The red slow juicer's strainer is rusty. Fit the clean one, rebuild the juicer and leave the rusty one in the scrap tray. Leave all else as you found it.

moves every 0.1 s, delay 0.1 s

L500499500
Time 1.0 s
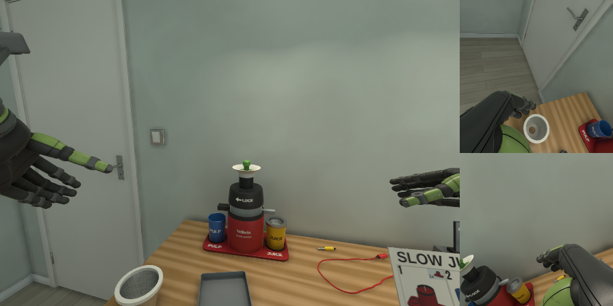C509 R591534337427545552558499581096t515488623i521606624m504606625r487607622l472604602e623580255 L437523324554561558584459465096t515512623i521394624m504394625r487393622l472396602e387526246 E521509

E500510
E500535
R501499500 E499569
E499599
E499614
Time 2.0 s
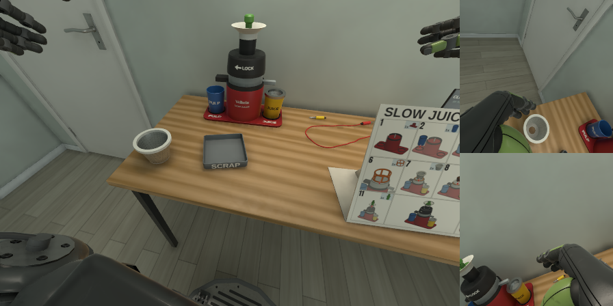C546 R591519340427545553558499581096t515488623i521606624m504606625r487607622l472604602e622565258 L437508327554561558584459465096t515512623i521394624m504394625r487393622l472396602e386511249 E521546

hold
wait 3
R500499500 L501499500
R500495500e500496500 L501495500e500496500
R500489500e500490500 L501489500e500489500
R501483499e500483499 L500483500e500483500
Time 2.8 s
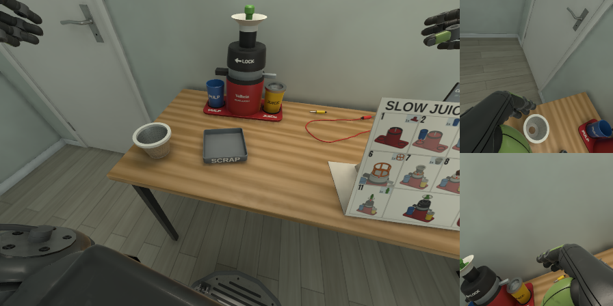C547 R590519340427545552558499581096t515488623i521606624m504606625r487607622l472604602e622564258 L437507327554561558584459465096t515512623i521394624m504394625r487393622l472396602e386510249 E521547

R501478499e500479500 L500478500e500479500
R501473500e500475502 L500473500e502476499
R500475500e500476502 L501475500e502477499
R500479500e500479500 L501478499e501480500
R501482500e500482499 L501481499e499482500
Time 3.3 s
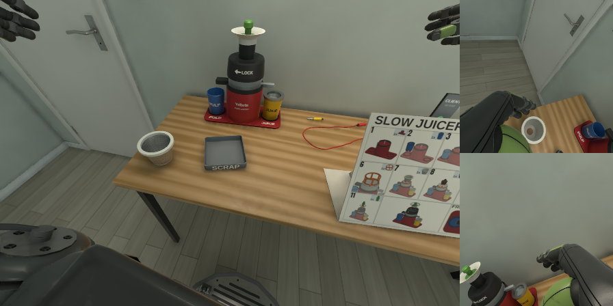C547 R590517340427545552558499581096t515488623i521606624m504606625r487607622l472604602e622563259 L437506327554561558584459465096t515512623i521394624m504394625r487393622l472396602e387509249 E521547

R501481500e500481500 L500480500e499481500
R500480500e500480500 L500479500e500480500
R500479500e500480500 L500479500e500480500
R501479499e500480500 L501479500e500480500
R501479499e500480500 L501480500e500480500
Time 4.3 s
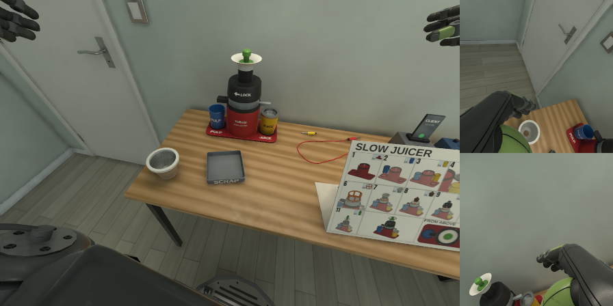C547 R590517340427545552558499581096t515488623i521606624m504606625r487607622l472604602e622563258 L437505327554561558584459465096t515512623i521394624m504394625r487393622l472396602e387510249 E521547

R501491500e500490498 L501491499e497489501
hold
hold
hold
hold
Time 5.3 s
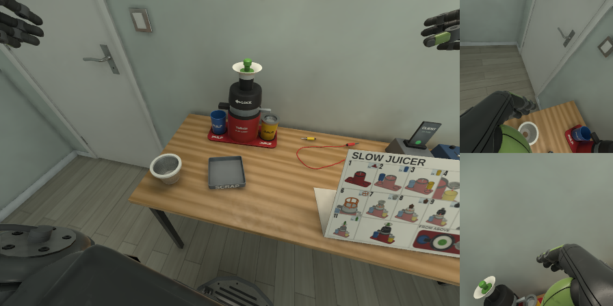C547 R591519340427544553558498581096t515488623i521606624m504606625r487607622l472604602e622565258 L437507327554561558584459465096t515512623i521394624m504394625r487393622l472396602e386511250 E521547

B538534522
B543539525
B545541526
B544541526
B541538524
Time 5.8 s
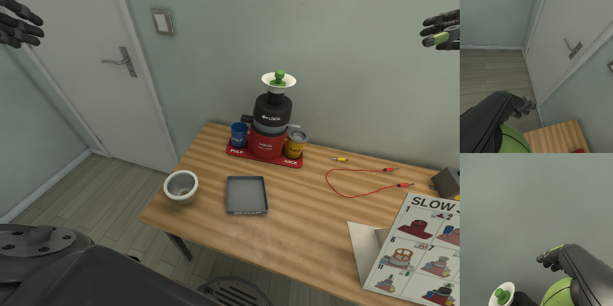C547 R590520340427545552558499581096t515488623i521606624m504606625r487607622l472604602e624565253 L437508327554562557584459465096t515512623i521394624m504394625r487393622l472396602e388511246 E521547

B535532521
B527524516
B518516510
hold
hold
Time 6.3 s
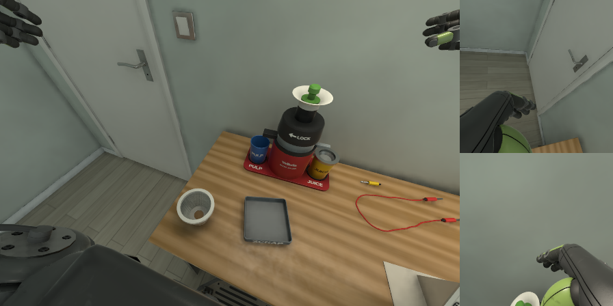C547 R591519339428545552558499581096t515488623i521606624m504606625r487607622l472604602e624565255 L438508326554562557584459465096t515512623i521394624m504394625r487393622l472396602e387511246 E521547

hold
hold
hold
hold
L499500502
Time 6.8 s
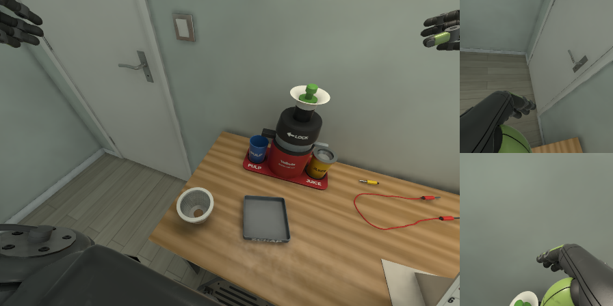C547 R591519340427545552558499581096t515488623i521606624m504606625r487607622l472604602e622565258 L437507327554561558584459465096t515512623i521394624m504394625r487393622l472396602e386511249 E521547

hold
hold
R501499498
Ri499500500m500493500r500499500
Ri497500500m500467494r500480501l501492504
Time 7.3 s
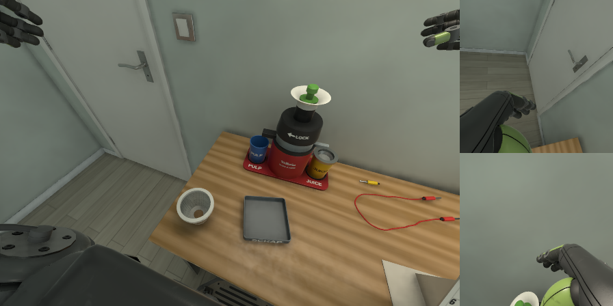C547 R591519340427545553558499581096t515488623i521606624m504606625r487607622l472604602e622565258 L437507327554561558584459465096t515512623i521394624m504394625r487393622l472396602e386511249 E521547

Ri495500500m501444473r501448487l503463506
Ri495500500m502448456r502437457l507439486
Rm501471460r502457447l506445457
Rr502485460l504472453
Rm501498493r501498486l501496471
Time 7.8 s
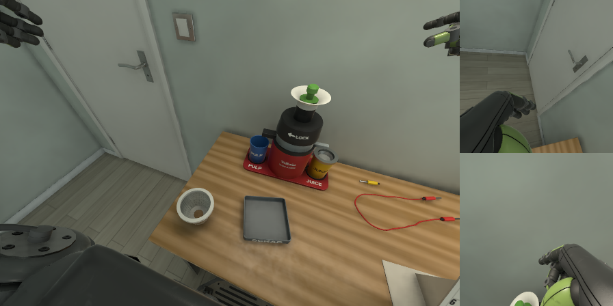C547 R591520340427545552558499581072t515488623i515605624m506544582r489540576l479539578e622565258 L437507327554561558584459465096t515512623i521394624m504394625r487393622l472396602e386511249 E521547

Rm501500494r500500498l500501491
R500499499r500500497l501501497
R499499499m500500497
R497497499500499502500r500500498l500500499
R495495499501499504500r500500499e501499499
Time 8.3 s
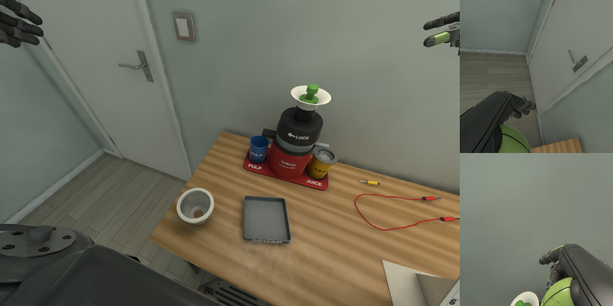C547 R590519340427544552558499581072t515488623i515605624m506544574r490540567l479539560e622565258 L437507327554561558584459465096t515512623i521394624m504394625r487393622l472396602e386511249 E521547

R492493499501499507500e502499497
R488492498501498510500e502499497
R485490497501497512500e501498499
R483489497500496514500e501498499
R480486496500495517500e503497496
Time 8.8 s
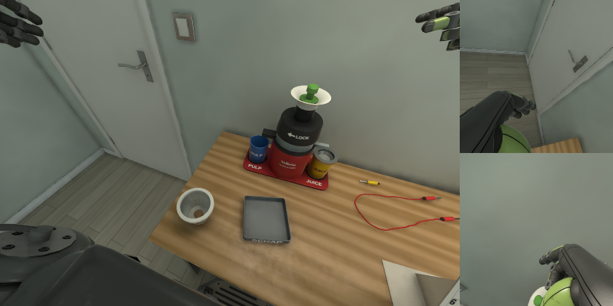C547 R584515340419531550554508584072t515488623i515605624m506544575r490540567l479539560e623564257 L437507327554561558584459465096t515512623i521394624m504394625r487393622l472396602e386511249 E521547

R478484494499494520500e503497496
R477484492498493523500e502498497
R476483491496492525500e503496496
R476482491494492527500e503496496
R476481489492491530500e503495496
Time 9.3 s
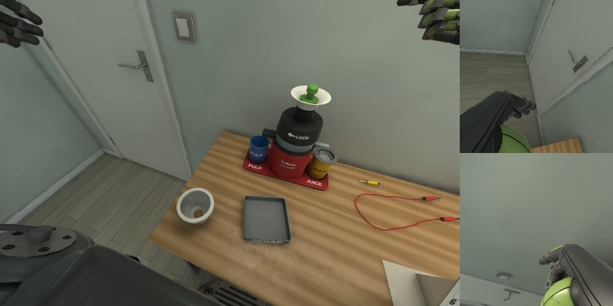C547 R571505336408497539536531588072t515488623i515605624m506544575r490540567l479539560e624562255 L437507327554561558584459465096t515512623i521394624m504394625r487393622l472396602e386511249 E521547

R477480487490489532500e503497495
R480481487487488535500e503497495
R482481488484487536500e504495494
R485483489481486538500e505495492
R489483489478485539500e504495493
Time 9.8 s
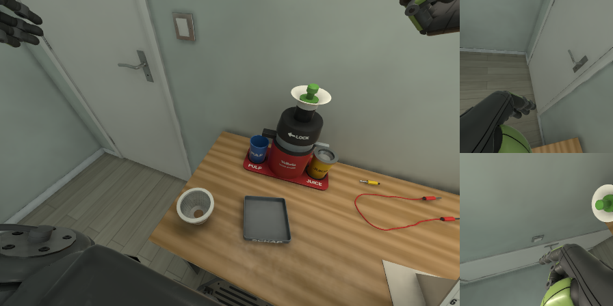C547 R560493329419448528488560579072t515488623i515605624m506544575r490540567l479539560e626560253 L437507327554561558584459465096t515512623i521394624m504394625r487393622l472396602e386511249 E521547

R492485491475484540500e504496493
R496485494473484542500e504496493
R500485496472483543500e503494494
R505486499472483545500e503495494
R509489502471482546500e503495494
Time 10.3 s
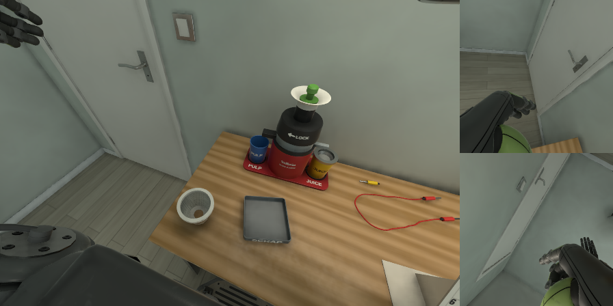C547 R559484327464418545422553534072t515488623i515605624m506544575r490540567l479539560e628557249 L437508327554561558584459465096t515512623i521394624m504394625r487393622l472396602e386511249 E521547

R512494505470482547500e504494492
R515498507469482548500
R517503510470482549500
R519509512470483549500e503495494
R521515514471485550500e504492491
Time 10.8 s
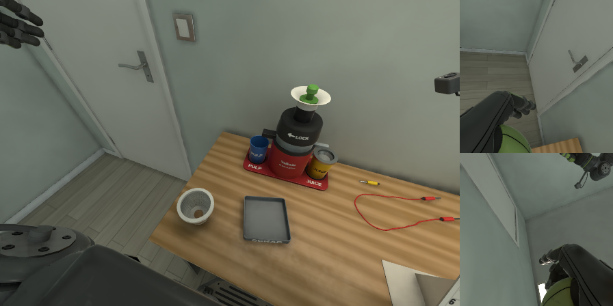C547 R568484333508446584404475493072t515488623i515605624m506544575r490540567l479539560e630554245 L437508327554561558584459465096t515512623i521394624m504394625r487393622l472396602e386511249 E521547

R522519513473487551500e504492490 Le500499500
R523524513474489551500e503494491 Le501500500
R524529512476491551500e503495491
R525532510478494550500e503493490
R525535507481498549500e503495491
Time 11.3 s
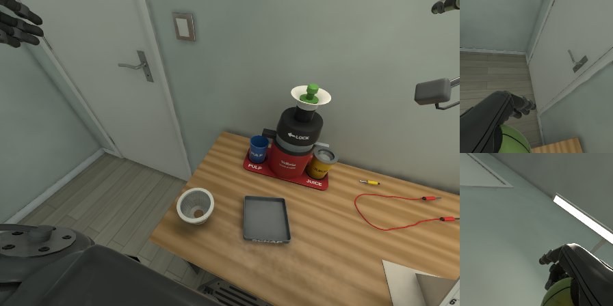C547 R579497340512500599457410505072t515488623i515605624m506544575r490540567l479539560e632550241 L437507327554561558584459465096t515512623i521394624m504394625r487393622l472396602e386511249 E521547

R526538505482501548500e502495492
R526539502484504546500e502495492
R525540499486507543500e502494492
R524540495487510540500e502496493
R524540492489512537500e501496494
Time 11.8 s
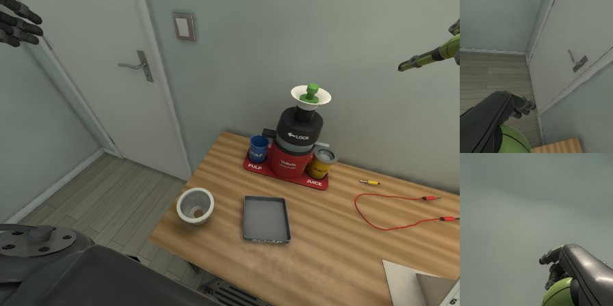C547 R593522342496538592547419536072t515488623i515605624m506544575r490540567l479539560e633548236 L437507327554561558584459465096t515512623i521394624m504394625r487393622l472396602e386511249 E521547

R523539489490514534500e502497493
R522537487492515530500e501496494
R519535485493515526500e501497494
R517531484494516523500e501498496
R516528483494516520500e500498498
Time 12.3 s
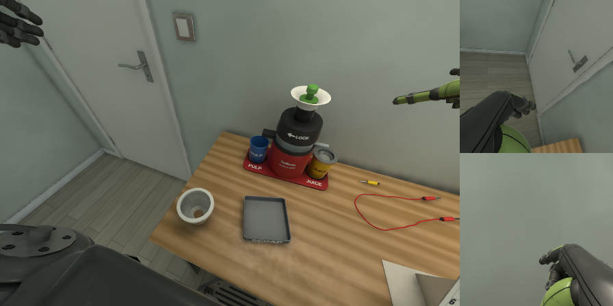C547 R604543335493549587590466526072t515488623i515605624m506544575r490540567l479539560e634546232 L437507327554561558584459465096t515512623i521394624m504394625r487393622l472396602e386511249 E521547

R514525483495514517500e499498498
R512521484496513514500e501496495
R510518485496512511500
R508514487497510509500
R506512489498508507500
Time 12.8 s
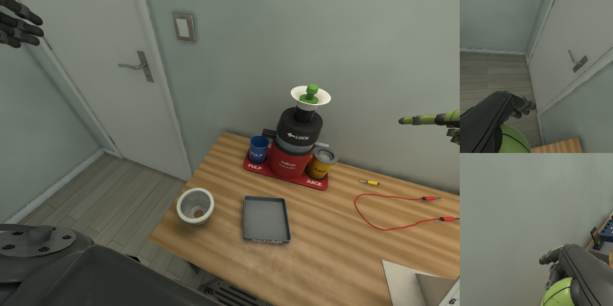C547 R611555326500555583600494504072t515488623i515605624m506544575r490540567l479539560e634545230 L437508327554561558584459465096t515512623i521394624m504394625r487393622l472396602e386511249 E521547

R505508492498506505500
R503504495499504503500e500497499
hold
hold
R500500500
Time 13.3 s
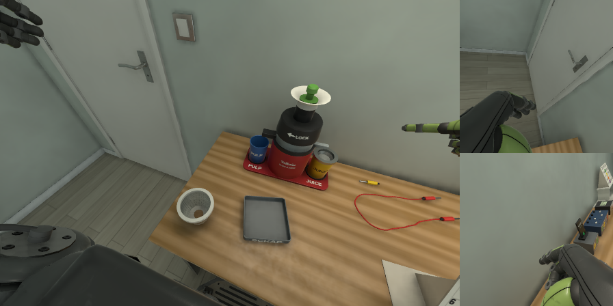C547 R613559323503557582600500496072t515488623i515605624m506544575r490540567l479539560e634545229 L437507327554561558584459465096t515512623i521394624m504394625r487393622l472396602e386511249 E521547

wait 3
Li501500500r500508501l500501501
Li502500500m501500500r500538496l502520507
Lm502500500r502563471l505552498
Li502500500r502555450l507563471
Lr503528451l505543452
Ll502514460
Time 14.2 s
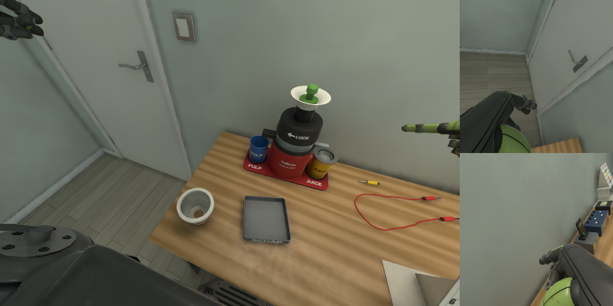C547 R613559323503557582600500496072t515488623i515605624m506544575r490540567l479539560e634545229 L437507327554561558584459465096t515512623i523395624m506394625r489455596l477447601e386511249 E521547

Ll500500482
Lr500499497
Lr500500498l501500498
L500500502500501499500
L499501505500503498500
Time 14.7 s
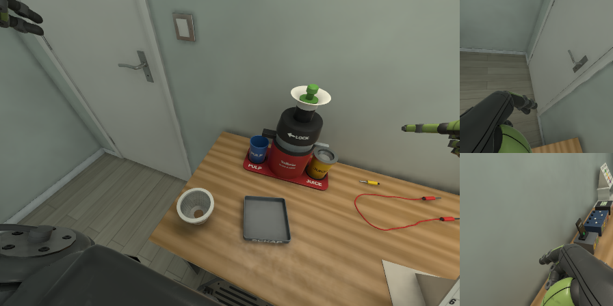C547 R613559323503557582600500496072t515488623i515605624m506544575r490540567l479539560e634545229 L437507327554561558584459465096t515512623i524395624m506394625r490460566l479461560e386511249 E521547

L498503509499505497500
L497505514499508495500e493513510
L496507518500510494500e491518513
L497508522501512492500e490522517
L498511526501514491500e490525521
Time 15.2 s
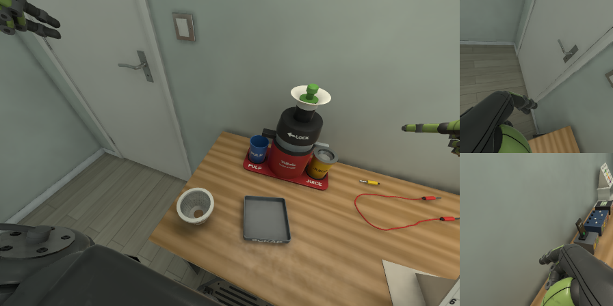C547 R613559323503557582600500496072t515488623i515605624m506544575r490540567l479539560e634545229 L436509333564558550576453456096t515512623i524395624m506394625r490460566l479461560e383517254 E521547

L499514529501515491500e491528525
L501517533502516491500e492533529
L504520537504517490500e495535532
L508524540505517490500e498538534
L513528541506517490500e502540536
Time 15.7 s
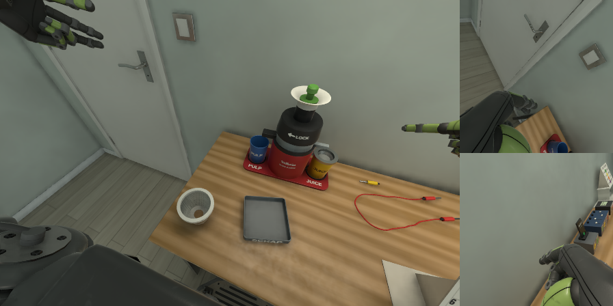C547 R613559323503557582600500496072t515488623i515605624m506544575r490540567l479539560e635545229 L437519351587541528548443433096t515512623i524395624m506394625r490460566l479461560e378533268 E521547

L520531542507518490500
L528534543508518491500
L535536542509516492500
L543538540510515493500e522537539
R501499499 L551539536510515494500e528535539
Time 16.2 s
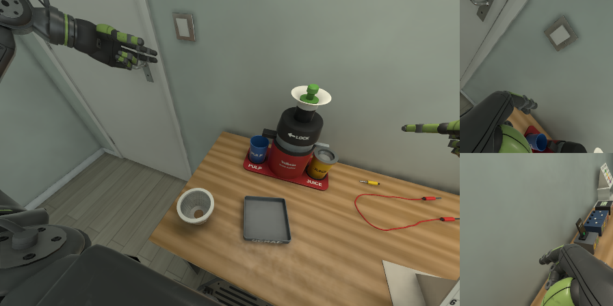C547 R613559323503557582600500496072t515488623i515605624m506544575r490540567l479539560e635545229 L451537373597523502514449415096t515512623i524395624m506394625r490460566l479461560e383554289 E521547

L558539531511515496500e532531537
L563539525512514497500e535528534
L567537519512512498500e537525531
L569534513512511499500e539522528
R500499498500500500500 L569531507513511499500e540519525
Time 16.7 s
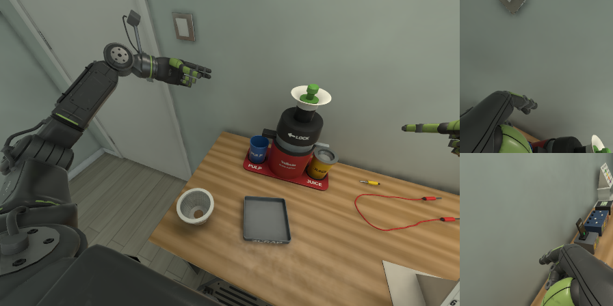C547 R613559323503557582600500496072t515488623i515605624m506544575r490540567l479539560e634545229 L483559388596520480487468406096t515512623i524395624m506394625r490460566l479461560e401571309 E521547

L568528502513510500500e539514522
L565525498512509501500e538511519
L559521494511508502500e535508515
L553518492511507502500e533507512
L546514491510506501500e529505510
